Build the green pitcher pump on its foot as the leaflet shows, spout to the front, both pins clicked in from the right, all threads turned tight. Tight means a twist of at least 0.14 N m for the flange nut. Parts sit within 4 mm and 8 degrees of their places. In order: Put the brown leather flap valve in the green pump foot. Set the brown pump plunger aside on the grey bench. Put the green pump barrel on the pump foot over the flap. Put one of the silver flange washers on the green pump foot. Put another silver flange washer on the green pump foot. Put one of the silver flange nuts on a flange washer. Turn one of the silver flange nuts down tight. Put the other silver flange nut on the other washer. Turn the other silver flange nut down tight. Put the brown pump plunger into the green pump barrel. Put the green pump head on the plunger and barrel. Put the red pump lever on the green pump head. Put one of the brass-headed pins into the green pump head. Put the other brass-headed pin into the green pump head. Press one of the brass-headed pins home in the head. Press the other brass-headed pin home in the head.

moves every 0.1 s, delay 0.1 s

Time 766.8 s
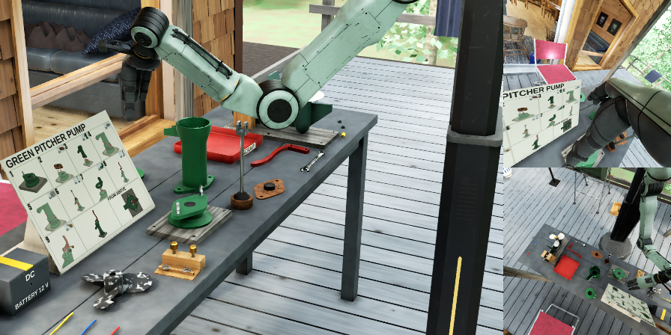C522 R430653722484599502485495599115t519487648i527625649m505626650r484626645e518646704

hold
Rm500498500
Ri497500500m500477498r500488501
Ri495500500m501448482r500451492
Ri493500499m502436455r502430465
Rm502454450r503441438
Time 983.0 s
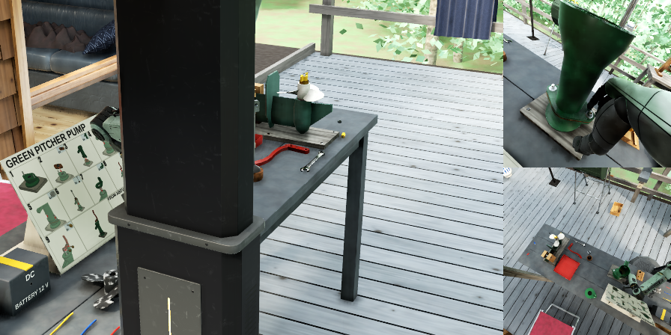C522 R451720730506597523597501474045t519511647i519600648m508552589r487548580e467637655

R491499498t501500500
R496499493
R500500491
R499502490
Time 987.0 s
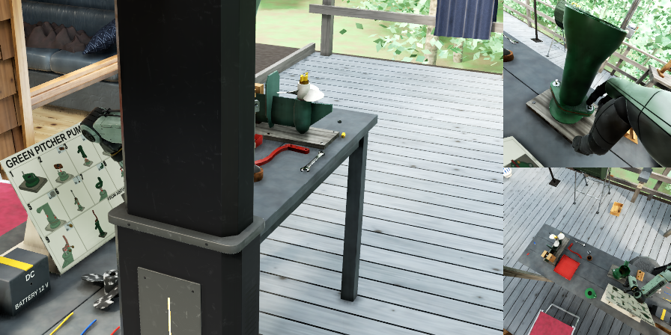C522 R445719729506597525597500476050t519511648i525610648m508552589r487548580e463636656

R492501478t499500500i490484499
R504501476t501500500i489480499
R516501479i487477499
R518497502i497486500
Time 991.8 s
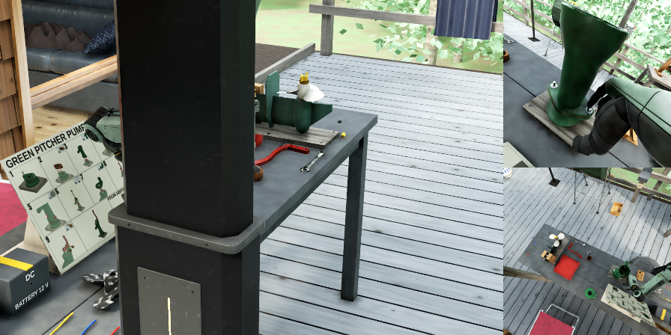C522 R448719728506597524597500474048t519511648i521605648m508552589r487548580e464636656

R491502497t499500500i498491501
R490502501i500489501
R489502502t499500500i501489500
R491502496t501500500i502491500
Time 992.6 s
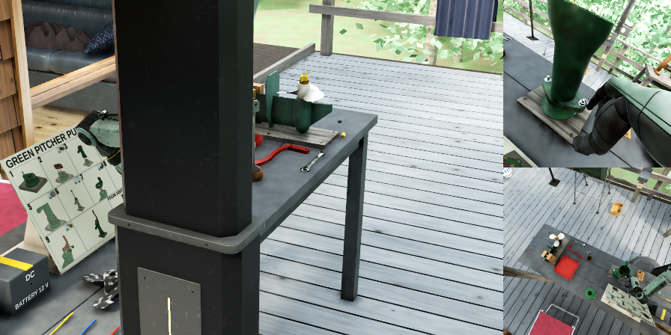C522 R446720722506597524597500474044t520511648i519598649m508552589r487548580e464637653

R515500521t501500500i500502500
R501500522t501500500
R491501515
R489500505
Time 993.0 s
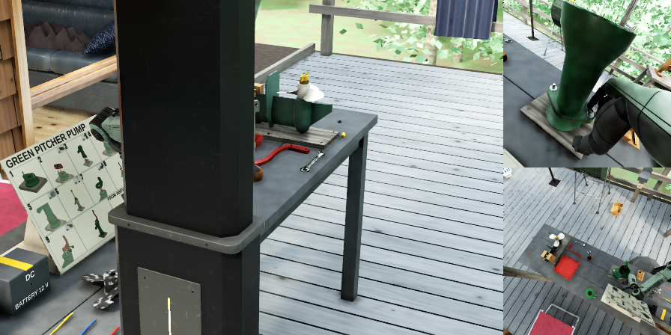C522 R450720730506597523597500474046t520511648i519601649m508552589r487548580e466637656

R492500496
R497500493i500498500
R499500491
R498501490i498496499
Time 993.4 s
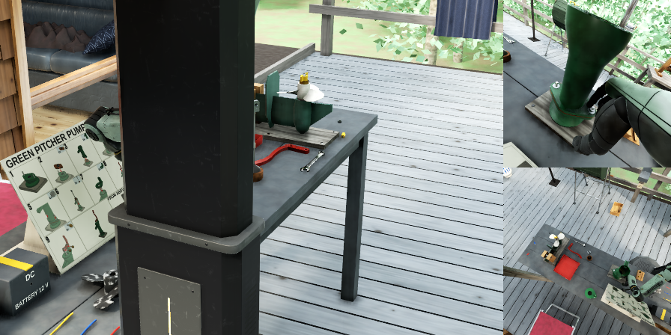C522 R448720729506597524597500474047t520511648i521603649m508552589r487548580e464635658

R495502491t499500500i497495499
R492502494i497493500
R491502498i498491500
R489501502t499500500i500490501
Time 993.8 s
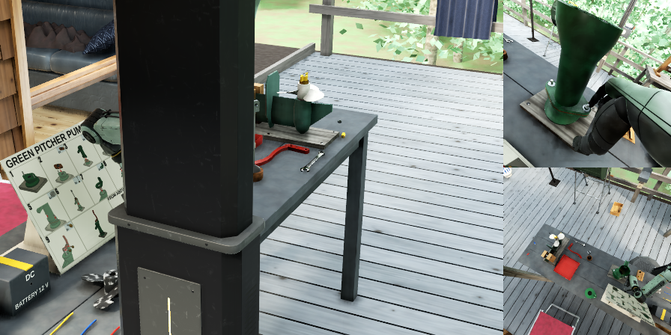C522 R446720726507597524597499474048t519511648i518605648m508552589r487548580e464636655

R489501503i501491500
R491501496
R496501488i502492500
R511500488i501502501
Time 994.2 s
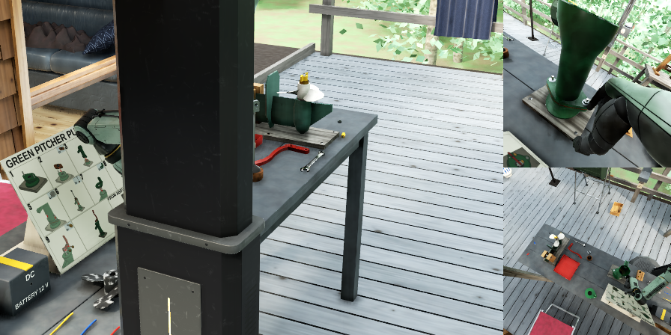C522 R442720725507597523596500474043t518511648i519596648m508552589r487548580e461635656

R523500494i501505501
R523500509t501500500i500505500
R516500521
R501500522
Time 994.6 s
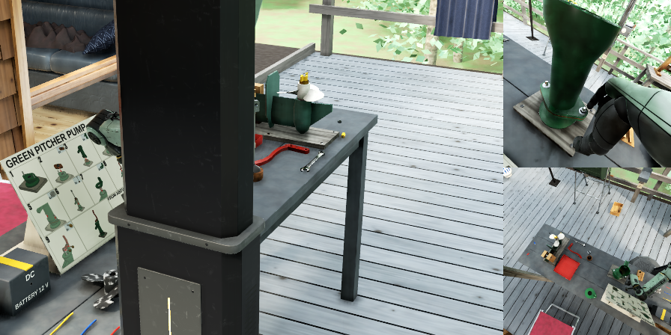C522 R451720725506597524597501474045t519511648i520600649m508552589r487548580e468639652

R490501515t501500500i500501500
R489500505
R493500496
R497500493
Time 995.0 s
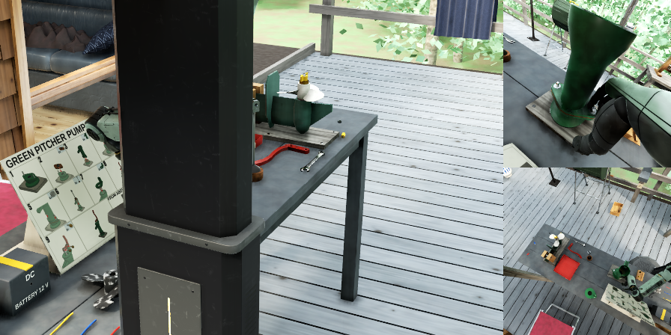C522 R448720730507597524597500474047t520511648i521602649m508552589r487548580e463634658

R499500491i498498500
R498501490i497497500
R496502490
R493502493t499500500i497494500
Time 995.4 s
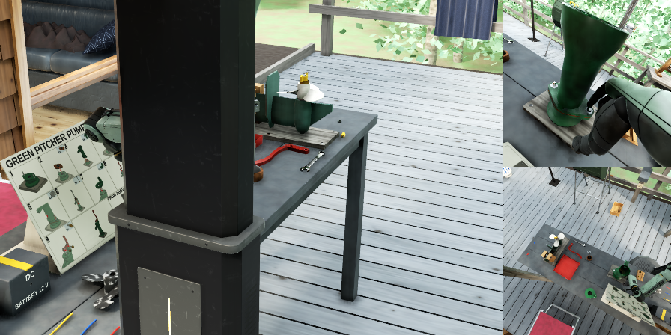C522 R448719728507597524597499474048t520511648i521606649m508552589r487548580e464636656

R491502497i498492500
R489502502i500491500
R489501502t499500500i501490500
R491501496i501490500
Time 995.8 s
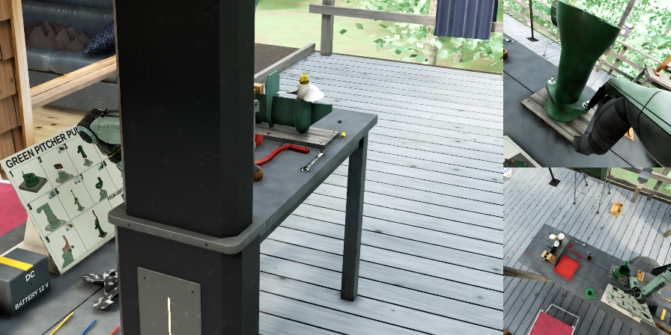C522 R444720726507597523596499473048t519511648i517604648m508552589r487548580e462635656

R496501488i501495500
R511500488i501503500
R524500494i501505500
R524500509t501500500
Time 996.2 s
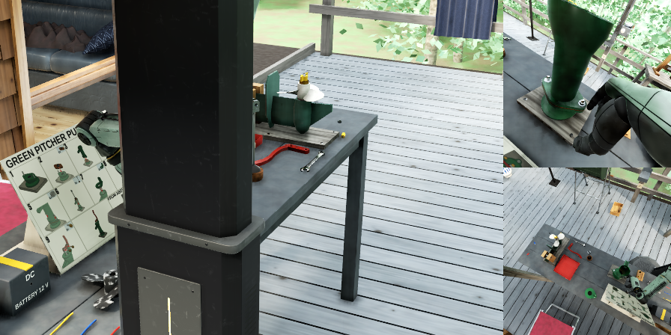C522 R446720722506597524597500474044t518511648i519597648m508552589r487548580e464637653

R515500521
R501500522t502500500
R491501515t501500500
R489499505
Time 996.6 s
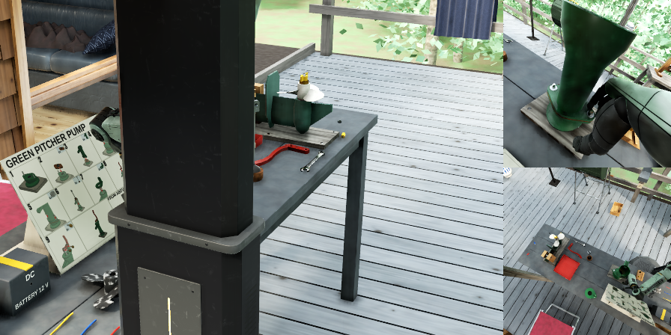C522 R450720730506597523597500474046t519511648i519601648m508552589r487548580e466637656

R492499496
R497500493
R500501491
R499502490i497499500
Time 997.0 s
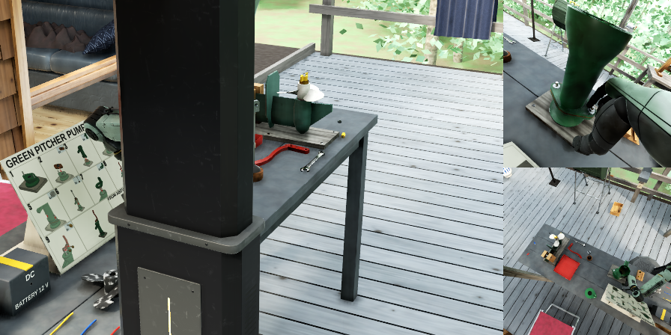C522 R447719730506597524597500474046t519511648i522601648m508552589r487548580e464635658

R496503490
R494503491
R492503491i496498500
R490503493i493495500
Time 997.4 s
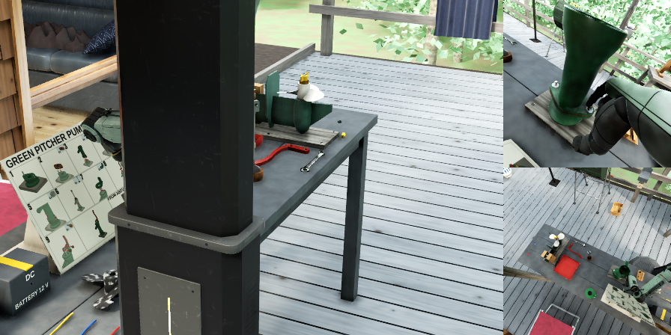C522 R446719729507597524597500476048t519511648i524605649m508552589r487548580e464636656

R489502492i492492500
R489502485t499500500i491488500
R492503478i491484499
R505502477t501500500i489480499
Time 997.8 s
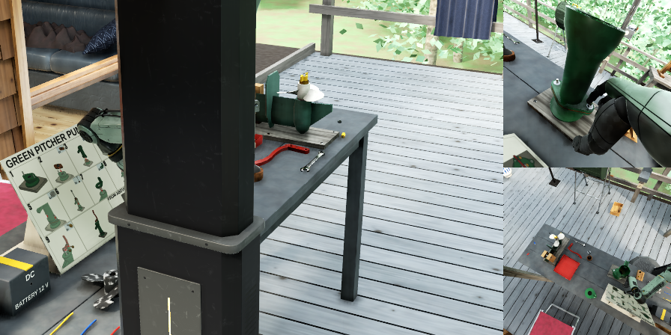C522 R444719728506597525597500477052t519511648i527614649m508552589r487548580e462635656

R517502480t501500500i487477498
R517499502i496480498
R515500520i499500500
R505501524i500508501
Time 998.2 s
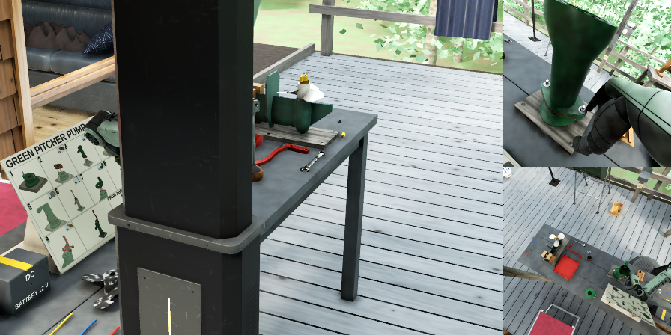C522 R450720724506597524597500475041t520511648i519591648m508552589r487548580e467639651

R494502518i500508501
R490500506t499500500i501505500
R491500495
R496500491t500500499
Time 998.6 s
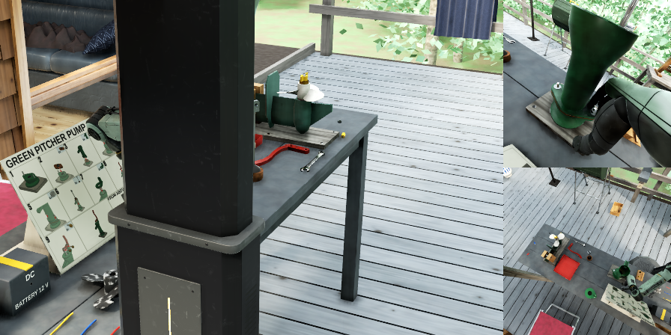C522 R448720731507597523597500474046t519511648i519602649m508552589r487548580e464634658

R499500491t501500500
R498501491i498498500
R496502493i498496500
Rt499500500i498494500
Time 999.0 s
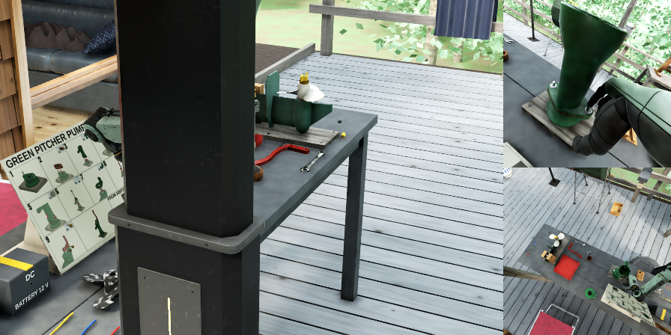C522 R448719728507597524597500474049t520511647i520606648m508552589r487548580e464636656

R497502498i499492500
R498501500i500491500
Rt499500500i501490500
R498501501i501490500
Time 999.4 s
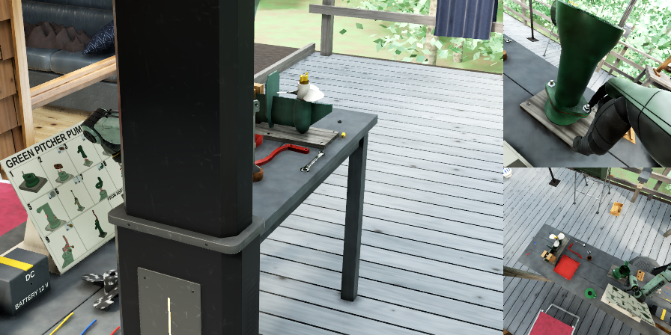C522 R447720726507597523596499474048t519511647i518605648m508552589r487548580e464636655

R495501500i502489500
R491501500
R489501502i502488500
R488502503i502489501
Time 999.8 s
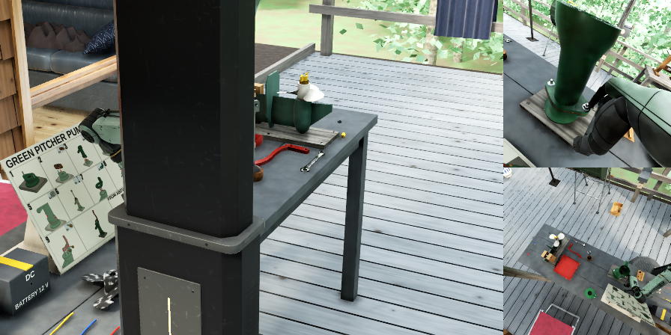C522 R445719726507597523596499473047t518511647i518603648m508552589r487548580e463635656

R490502497i503488501
R495501489
R511500488i500504500
R524499494i499508500
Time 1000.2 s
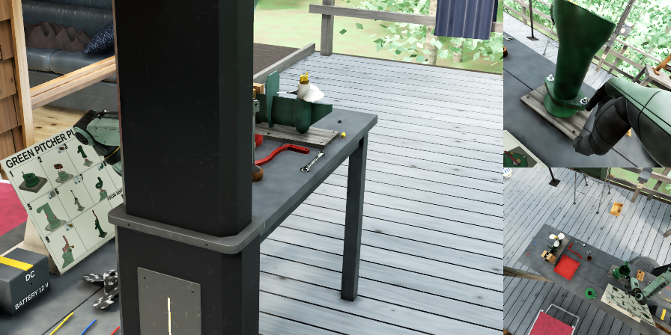C522 R443720723507597523596500474042t518511647i521592649m508552589r487548580e462636655

R524500508
R515501521t501500500i499504500
R500500523
R490500515
